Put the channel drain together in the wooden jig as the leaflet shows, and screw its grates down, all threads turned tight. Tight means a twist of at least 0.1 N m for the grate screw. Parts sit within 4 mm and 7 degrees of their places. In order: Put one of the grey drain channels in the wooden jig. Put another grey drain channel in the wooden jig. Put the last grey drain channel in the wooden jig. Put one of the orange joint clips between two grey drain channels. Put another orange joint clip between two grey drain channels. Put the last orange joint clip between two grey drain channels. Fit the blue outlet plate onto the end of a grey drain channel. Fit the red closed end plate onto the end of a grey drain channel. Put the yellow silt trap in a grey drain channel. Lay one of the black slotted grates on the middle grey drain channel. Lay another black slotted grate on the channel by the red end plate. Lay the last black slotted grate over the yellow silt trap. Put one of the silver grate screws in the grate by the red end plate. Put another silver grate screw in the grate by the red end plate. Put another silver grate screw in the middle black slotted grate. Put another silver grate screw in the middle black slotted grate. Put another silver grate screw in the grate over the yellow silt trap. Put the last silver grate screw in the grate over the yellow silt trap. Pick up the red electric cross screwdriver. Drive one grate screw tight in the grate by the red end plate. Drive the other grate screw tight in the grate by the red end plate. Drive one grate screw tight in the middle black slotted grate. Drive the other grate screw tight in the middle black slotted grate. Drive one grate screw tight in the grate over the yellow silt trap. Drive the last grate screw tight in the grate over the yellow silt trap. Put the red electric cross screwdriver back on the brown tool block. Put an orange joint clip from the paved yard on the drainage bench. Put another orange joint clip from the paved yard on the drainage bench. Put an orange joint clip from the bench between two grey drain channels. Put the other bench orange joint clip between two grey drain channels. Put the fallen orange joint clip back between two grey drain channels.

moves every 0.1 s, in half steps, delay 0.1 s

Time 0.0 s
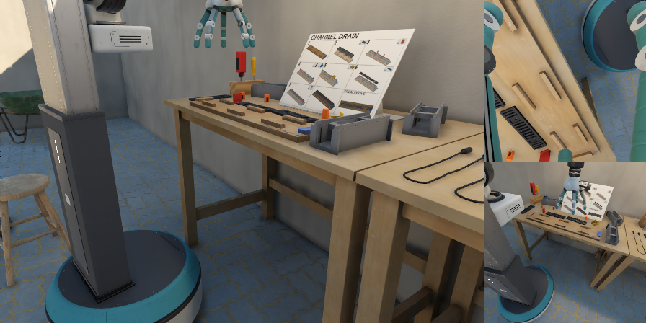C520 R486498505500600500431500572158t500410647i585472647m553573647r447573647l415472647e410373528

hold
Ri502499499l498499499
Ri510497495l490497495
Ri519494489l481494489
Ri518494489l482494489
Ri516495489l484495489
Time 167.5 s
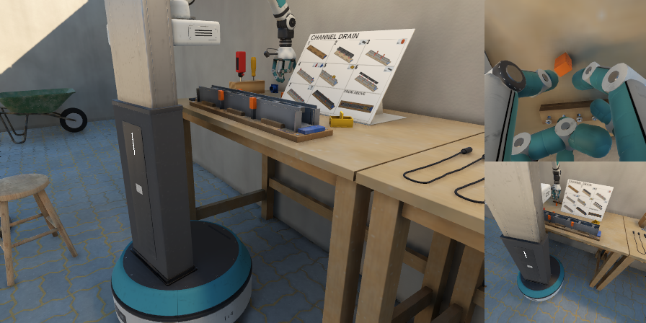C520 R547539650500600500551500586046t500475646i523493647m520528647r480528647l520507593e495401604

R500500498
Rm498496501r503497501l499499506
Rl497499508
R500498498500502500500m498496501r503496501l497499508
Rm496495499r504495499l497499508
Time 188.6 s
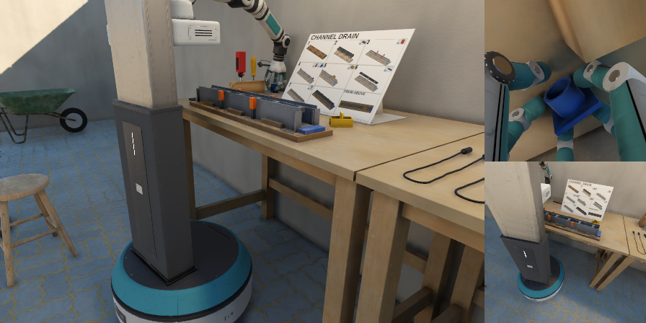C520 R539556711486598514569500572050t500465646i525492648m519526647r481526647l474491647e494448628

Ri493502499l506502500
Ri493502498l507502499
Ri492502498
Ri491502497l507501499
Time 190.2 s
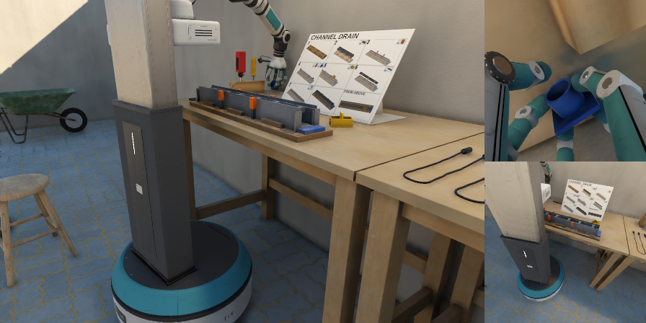C520 R539548709486598514568500573050t500465646i521495649m519526647r481526647l478493650e494436626

R499438414500482498500
R497442398500480498500
R497446391500478498500
R498450389500478498500
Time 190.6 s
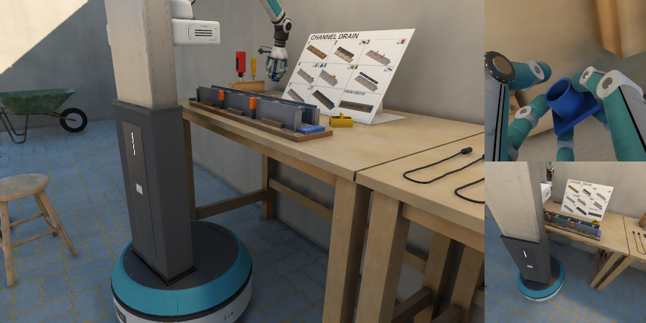C520 R538535690486598512558498581050t500465646i521495649m519526647r481526647l478493650e493412616

R498454387498478500500
R498458387498478500500
R498462387498478499500
R499462385498480499500
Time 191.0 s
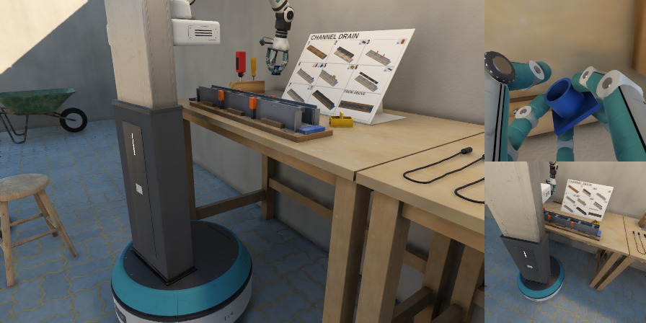C520 R538525665485598510544498590050t500465646i521495649m519526647r481526647l478493650e490396603

R499464385498480499500
R499468385498480500500
R501472384498480500500
R501476382498480500500
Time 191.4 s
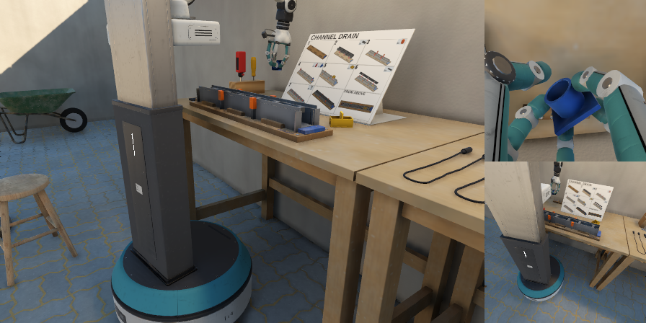C520 R537519643485599507531498595050t500465646i521495649m519526647r481526647l478493650e488387593

R501480382498482499500
R503482382498484499500
R505486381496484501500
R505490381496484501500
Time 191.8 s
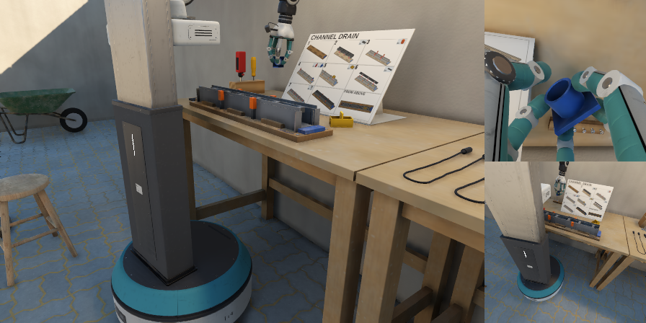C520 R537514614485599504516498599050t500465646i521495649m519526647r481526647l478493650e483378577

R507494381496484501500
R507496381496486501500
R509498380498486499500
R509498380498484499500
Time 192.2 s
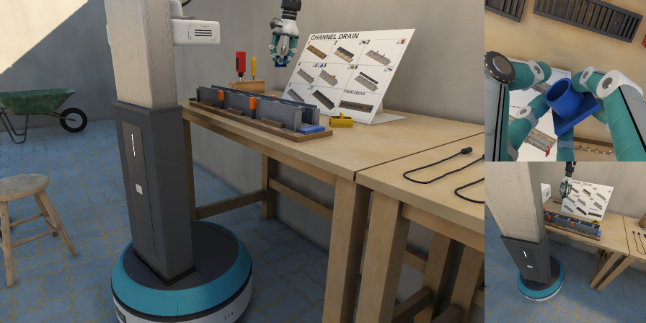C520 R538513588484599501505500600050t500465646i521495649m519526647r481526647l478493650e482375567

R511498380496484501500
R511498380496484501500
R511498380498482500500
R512498379498482500500
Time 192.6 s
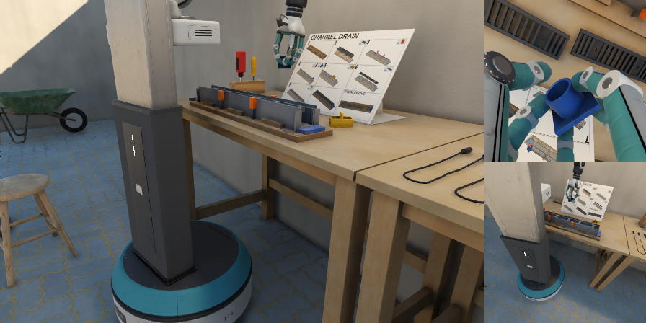C520 R539513561484599498492501600050t500465646i521495649m519526647r481526647l478493650e482374558

R513498381496482501500
R513496381498480500500
R515496381498480500500
R512498379498480500500
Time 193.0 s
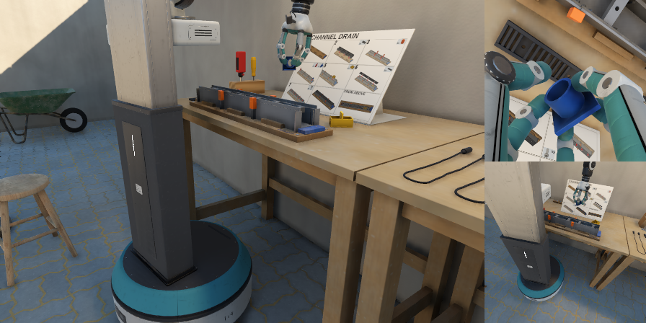C520 R541512539484599496480501598050t500465646i521495649m519526647r481526647l478493650e483375551

R513500381499480502500
R513502381499480502500
R515508381498480500500
R515512381498480500500
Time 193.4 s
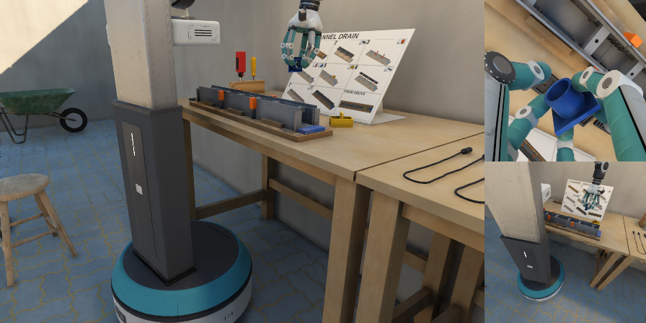C520 R544513509483598493463500593050t500465646i521495649m519526647r481526647l478493650e487380538

R513520383499480502500
R511532390499480502500
R509550407498482500500
R509562430498486500500
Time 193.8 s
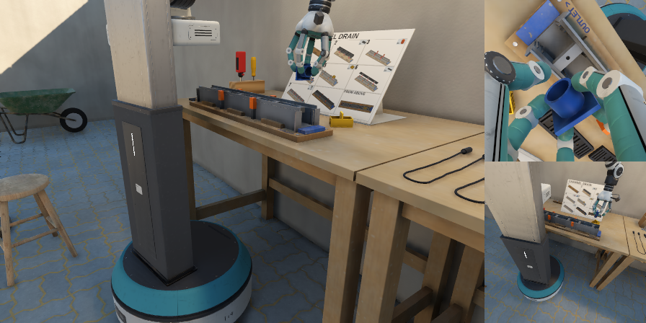C520 R546517487483598491451499587050t500465646i521495649m519526647r481526647l478493650e492386529

R506556459
R502542485
R500522500
R499508502
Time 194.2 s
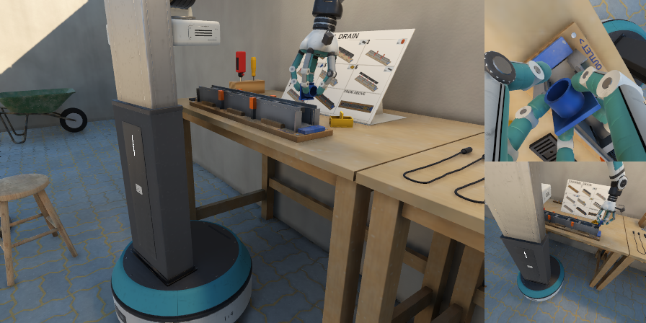C520 R547530476483598490446499584050t500465646i521495649m519526647r481526647l478493650e498395521

hold
R498498500
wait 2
R499498504
hold
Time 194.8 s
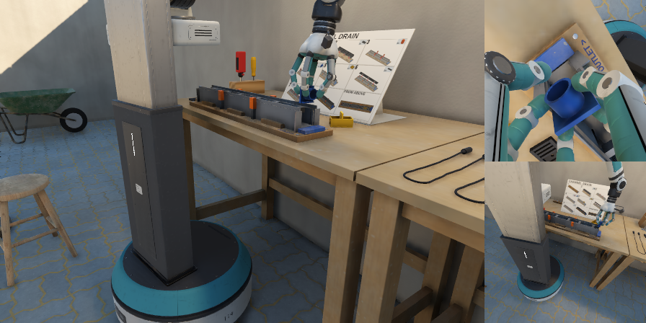C520 R547530476483598489446500584050t500465646i521495649m519526647r481526647l478493650e498395521

R499498502500498500500
hold
hold
R499498502m505507501r495506500
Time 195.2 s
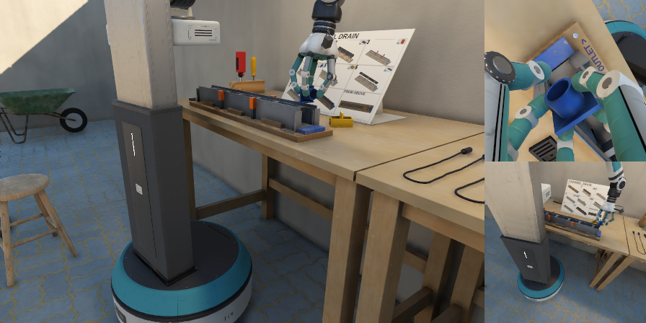C520 R547530477483598489445499583050t500465646i521495649m519526647r481526647l478493650e498395521

Rm508510503r492511503
Rm508511502
Rm508511502r492511502
Rm508511501r492511501
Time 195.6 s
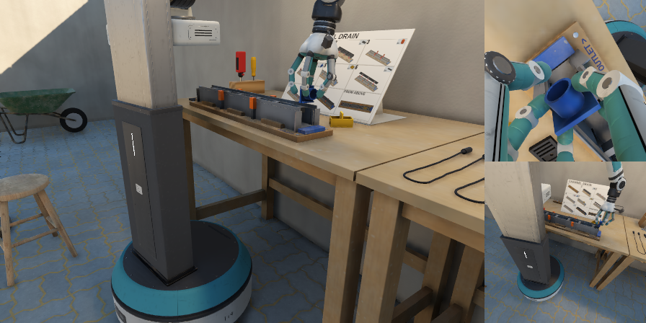C520 R547530477483598489445499583066t500465646i521495649m526536649r474536650l478493650e498395521

Rm508511501r492511501
Rm508511500r492511500
Rm508511499r492511499
Rm508511499r492511499
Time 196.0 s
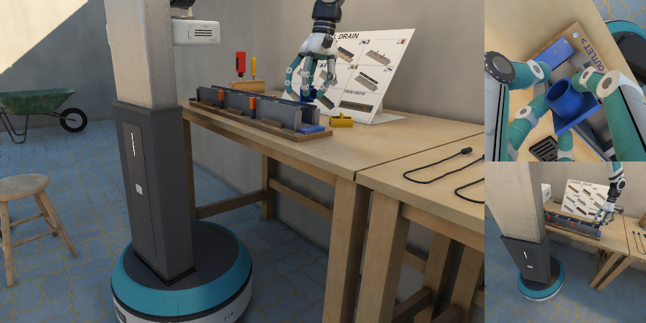C520 R547530477483598489445499583090t500465646i521495649m537551650r463550650l478493650e498395521

hold
hold
hold
R498504499507500494500
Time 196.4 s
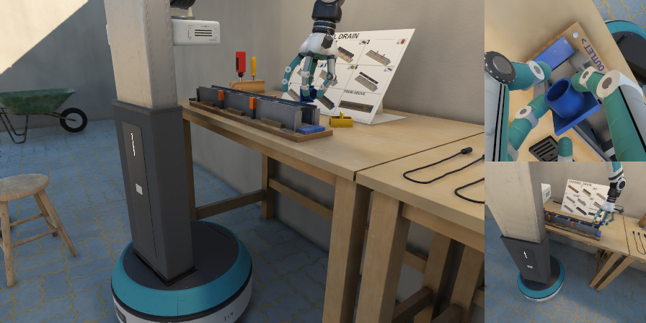C520 R547530477483598489445499583103t500465646i521495649m542558649r458558650l478493650e498395521

R497512497516500490500
R497514495518500489500
R497512497516500490500
R498510500511500493500
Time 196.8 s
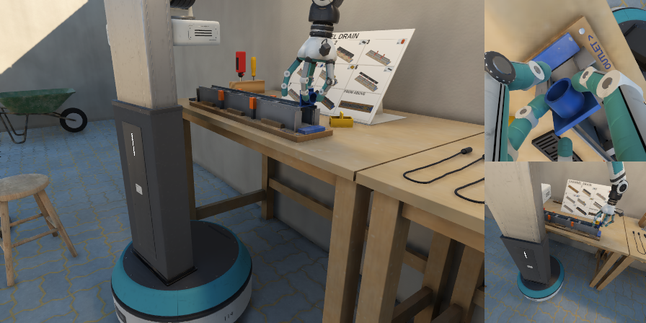C520 R547533476491600501445494583103t500465646i521495649m543558649r458558650l478493650e497397517

R498510500
R498508500
R498504500
R496500501
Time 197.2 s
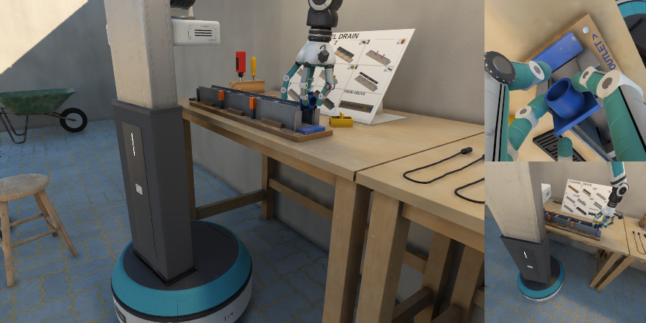C520 R547536476491600503445493583103t500465646i521495649m543558649r458558650l478493650e497398516

R496500499
R496500499497500503500
R498500500496500507500
R501500504494500510500
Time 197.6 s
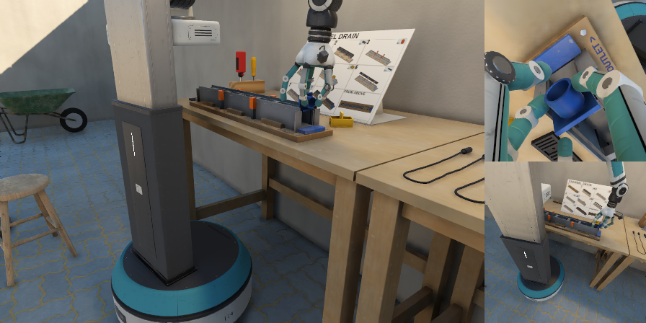C520 R546536476489599501445493583103t500465646i521495649m543558649r458558650l478493650e498399516

R501502506492500510500
R501502504494500508500
R500502502495500505500
R500504502
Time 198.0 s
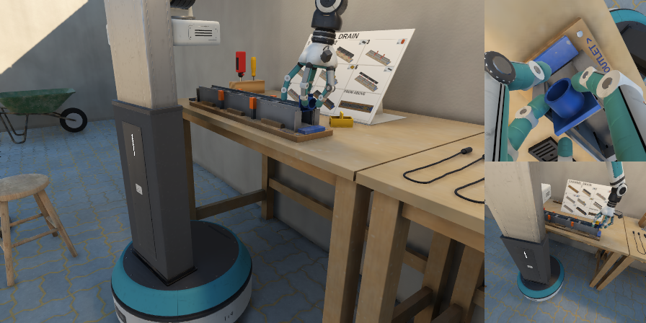C520 R547537476483598497445493584103t500465646i521495649m543558649r458558650l478493650e500400517

R500506502
R500506502
R499506502
R499510502
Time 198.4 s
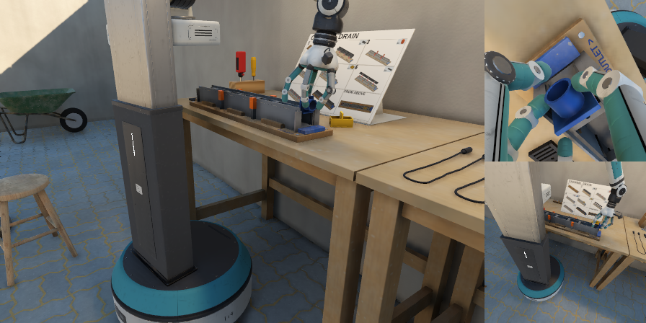C520 R547538476483598497445493584103t500465646i521495649m543558649r458558650l478493650e501401517

R499516502
R499520502
R500520500500500500500
R500520500
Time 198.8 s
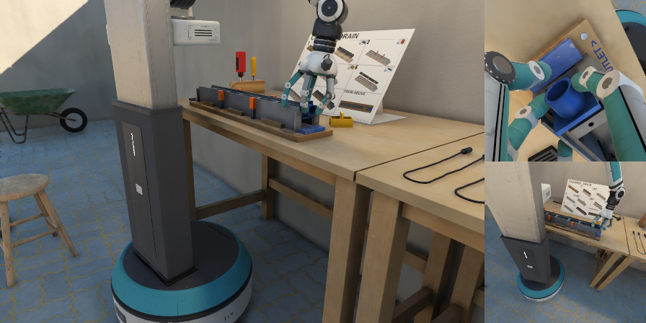C520 R547543476482598497445493584103t500465646i521495649m543558649r458558650l478493650e503404516

R498520500
R499518502
R499514502
R498508500
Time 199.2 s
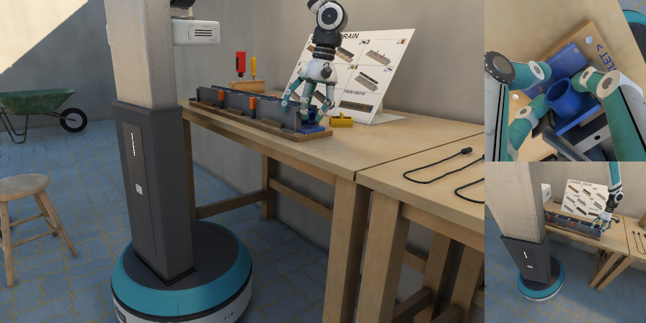C520 R547547476482598497445493584103t500465646i521495649m543559649r458558650l478494650e504407515

R498504500
hold
hold
Ri506498500m502503500r498503500l495498500
Ri505498500m501502501r499502501l494498500
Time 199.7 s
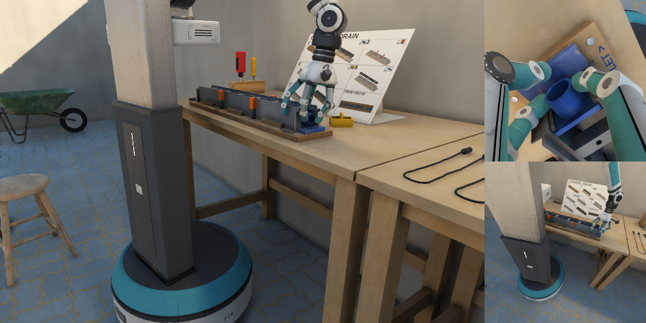C520 R547548476482598497445493583104t500465646i521495649m543559649r457558649l478493650e504407515

Ri505498500r498502500
Ri506498500m502502500r498503500l496499500
Ri503499500m503504500r497504500l500500501
Ri501500501m503504499
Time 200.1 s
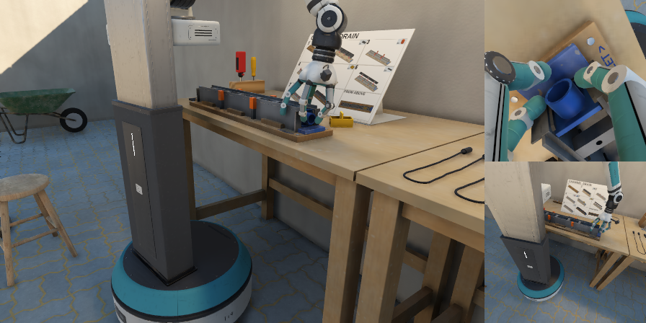C520 R547548476482598497445493583109t500465646i527492649m546562650r455562650l472492650e504407515

Ri499500500m504506499r496505499l501500499
Ri500499499m503505498r497505498l498499499
Ri502498499l495498499
Ri502498499r498503498l496498499
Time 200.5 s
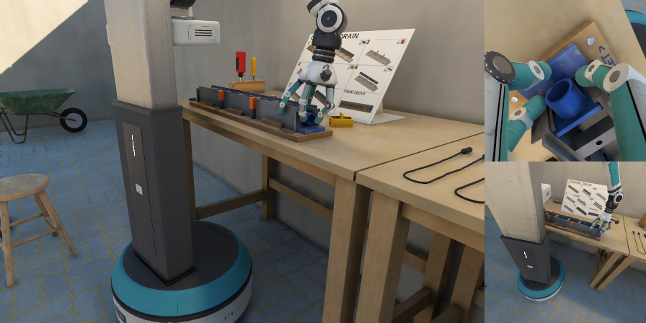C520 R547548476482598497445493584120t500465646i528492648m550568648r450568648l471491650e504407515

Ri501499499m500501499
Rl500500498
Ri500500499l501500498
R499494502
R499490502l501500499
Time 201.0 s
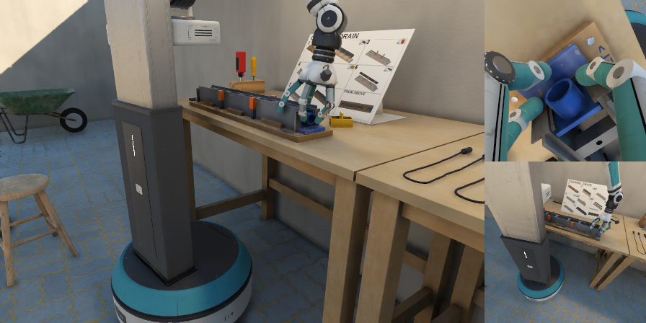C520 R547547476482598497445493584121t500465646i528491647m550569647r449570647l470490647e504407515

R498482500
R498474500
R498464500500500494500
R496458501502500485500
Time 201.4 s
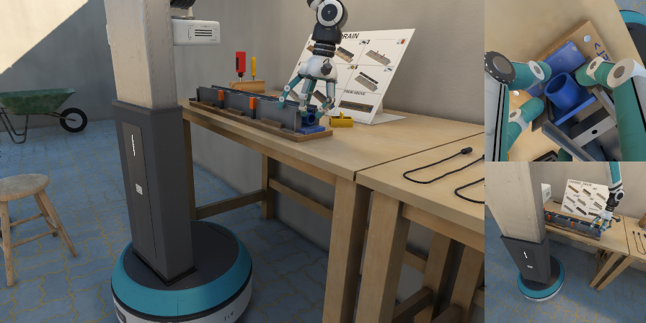C520 R547542476484599497445494583121t500465646i529491647m550569647r449570647l471490647e502403516

R496452499505500480500
R496454501505500478500
R498468500502500485500
R498484500502500491500
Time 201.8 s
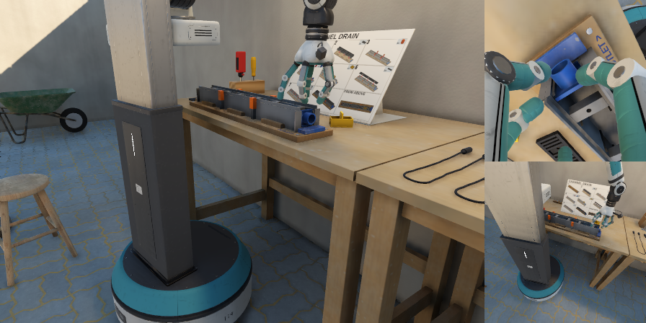C520 R547534476498600499445499583121t500465646i529491647m550569647r449570647l471490647e495395517

R500494502
hold
hold
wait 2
Rt500510501i506498499m499498500r501499499l494498499
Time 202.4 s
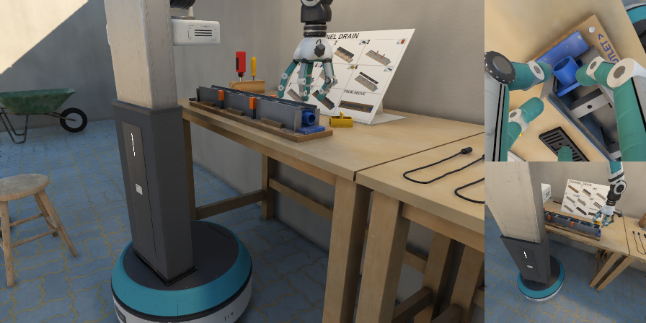C520 R547533476500600500445500583121t500465646i529491647m550569647r449570647l471490647e494394517

Rt500508502i509497501m492489504r508489504l491497501
Rt500510500i509497501m492489503r508489503l490497501
Rt500508499i510497502m492489503r508489503l489497502
Ri510497501m492489502r508489502l490497501
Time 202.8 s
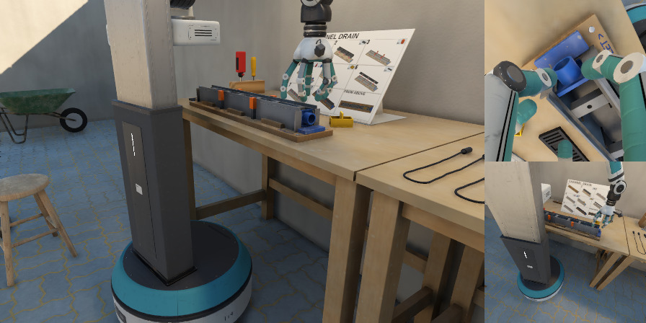C520 R547533476500600500445500583097t500477647i538488648m543559650r457559650l461487648e494394517

Ri509497500m492489501r508489501l491497500
Ri509497500m492489501r508489501l491497500
Ri509497500m492489500r508489500l491497499
Ri509497499m492489500r508489500l491497499
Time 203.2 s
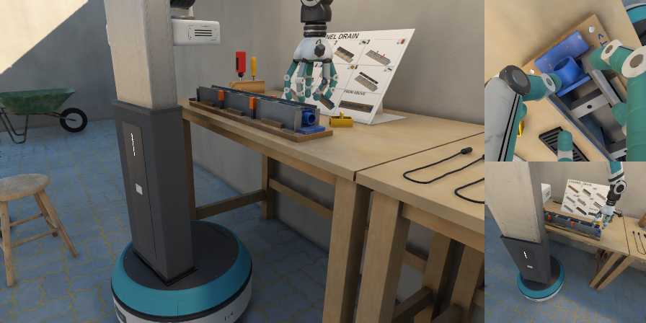C520 R547533476500600500445500583073t500480647i549484648m533546651r466546651l450484648e494394517

Ri508497499m492489499r508489499l491497499
Ri508497499m492489498r508489498l492498499
Ri506498499m492489498r508489498
R497496505500502500500m493491498r507491498
